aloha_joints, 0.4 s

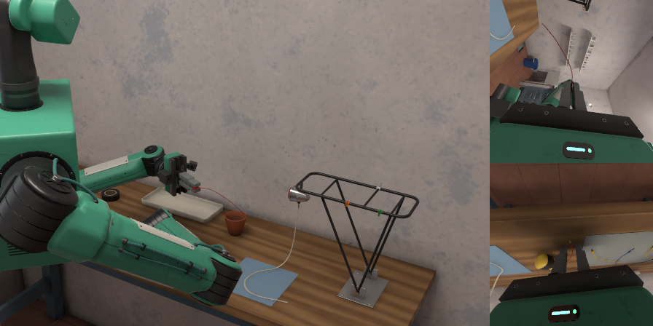R joints 55 -8 -105 86 -150 61 -124, 395 265 779, 29 40 -87, -81 59 0, 18. L joints -15 31 15 116 119 -66 15, 447 271 1017, 39 -92 1, -1 1 100, 5. Torso joints 711. Camera 142 -1233 1796, 26 87 -42, 96 -27 3
[-0.259, 0.547, 0.253, 2.024, 2.075, -1.149, 0.269, 0.05, 0.952, -0.132, -1.835, 1.500, -2.618, 1.060, -2.160, 0.16, 0.711]

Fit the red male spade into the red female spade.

[-0.258, 0.547, 0.253, 2.022, 2.076, -1.149, 0.268, 0.00, 0.947, -0.146, -1.837, 1.462, -2.613, 1.041, -2.172, 0.16, 0.711]
